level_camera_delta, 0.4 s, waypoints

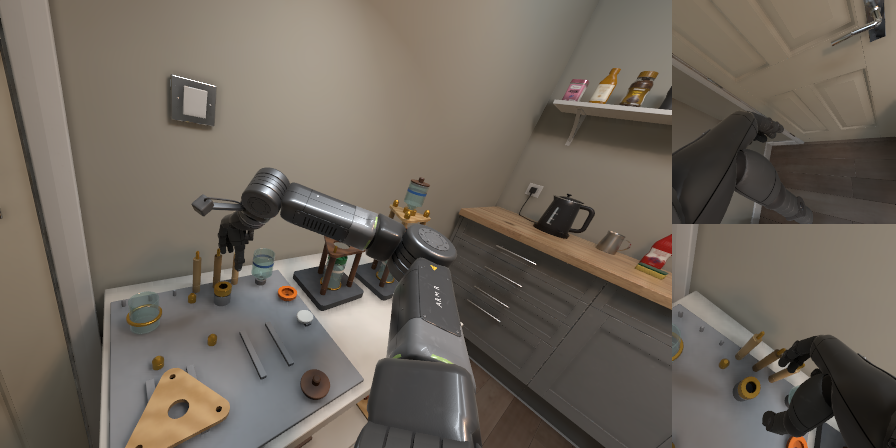R -165 347 520, 2 100 1, -63 0 78, 60, tips 15 9 124, 24 84 126, 6 84 125, -10 41 66, -21 39 60. L -439 113 0, 0 100 0, 92 0 -38, 96, tips 15 12 123, 21 -106 124, 4 -106 125, -13 -107 122, -28 -104 102. Base. Head -68 17. Camera 496, 9 38 92, 97 -23 0

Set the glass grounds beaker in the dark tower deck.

R374540398499504502500t500499500i500501500m500500500r500500499l500500500 L500500500 B500500500 E501500
